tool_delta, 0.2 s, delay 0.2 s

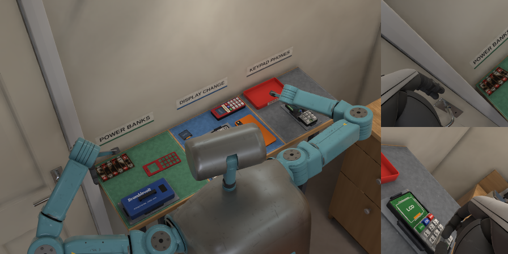R 397 1496 1400, 5 100 2, 78 -5 63, 2, tips 18 34 106, 19 57 108, 6 44 63. L -370 1227 943, 0 100 0, 53 0 -85, 96, tips 15 12 123, 21 -106 124, 4 -106 125. Base. Camera 1551, -3 74 67, 100 4 0

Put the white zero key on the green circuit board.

R476532515499499510498t501505497i501496498m500500500 L500500500 B500500500
